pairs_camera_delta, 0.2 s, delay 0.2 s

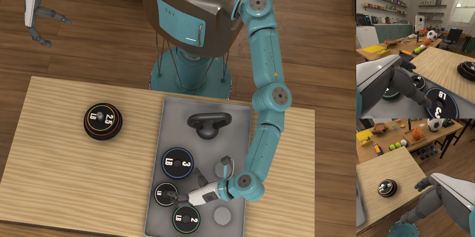R -375 -267 1180, 63 44 64, -74 59 33, 85, tips 15 -3 124, 21 96 126, 4 97 126. L 20 202 1192, -50 -23 83, 71 -65 25, 96, tips 15 9 124, 21 -102 125, 4 -102 125. Base. Camera 1313, 1 -35 -94

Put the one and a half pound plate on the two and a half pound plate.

R: position x=-1 y=+2 z=+0 rotation rx=+0.1 ry=+0.1 rz=-0.1 grip=-1 thumb thumb_x=-1 thumb_y=+0 thumb_z=+0 index index_x=+0 index_y=+0 index_z=+0 middle middle_x=+0 middle_y=+0 middle_z=+0 | L: position x=-1 y=+1 z=+1 rotation rx=+0.0 ry=+0.2 rz=+0.0 thumb thumb_x=+0 thumb_y=+0 thumb_z=+0 index index_x=+0 index_y=+0 index_z=+0 middle middle_x=+0 middle_y=+0 middle_z=+0 | base forward=+63 left=+0 turn_left=+0.4
